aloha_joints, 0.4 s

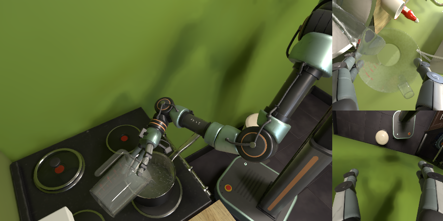R joints 19 147 126 -32 79 109, 314 -325 1455, 0 0 -100, 0 100 0, 126, tips 0 -75 146, 12 74 147, -12 74 147. L joints -7 42 89 -33 -101 -45, 325 698 1103, -24 94 -22, -59 4 81, 112, tips 0 67 146, 12 -62 147, -12 -61 148. Torso joints 913. Camera 24 893 1763, 44 -51 -74, -76 -65 0
[-0.118, 0.729, 1.547, -0.579, -1.768, -0.782, 0.89, 0.000, 0.067, 0.146, 0.012, -0.062, 0.147, -0.012, -0.061, 0.148, 0.335, 2.563, 2.192, -0.555, 1.378, 1.901, 1.00, 0.000, -0.075, 0.146, 0.012, 0.074, 0.147, -0.012, 0.074, 0.147, 0.913]

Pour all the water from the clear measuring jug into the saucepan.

[-0.097, 0.627, 1.483, -0.830, -1.747, -0.750, 0.76, 0.000, 0.041, 0.149, 0.012, -0.040, 0.148, -0.012, -0.040, 0.148, 0.336, 2.560, 2.192, -0.557, 1.379, 1.902, 1.00, 0.000, -0.075, 0.146, 0.012, 0.074, 0.147, -0.012, 0.074, 0.147, 0.913]
